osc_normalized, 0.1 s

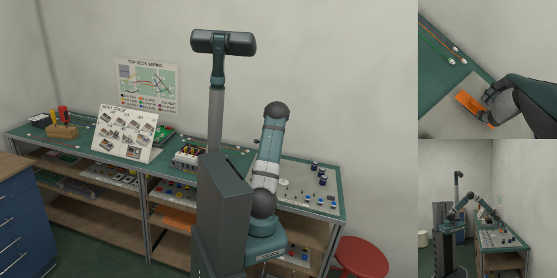R 420 519 69, -4 3 -100, 64 76 0, 21, tips 15 29 124, 24 65 125, 7 64 125. Base. Camera -383 -625 867, 32 83 -45, 94 -33 4

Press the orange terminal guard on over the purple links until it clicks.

[0.004, 0.007, -0.015, 0.000, 0.000, 0.000, 0.57, 0.000, 0.000, 0.000, 0.000, 0.000, 0.000, 0.000, 0.000, 0.000, 0.000, 0.000, 0.000]
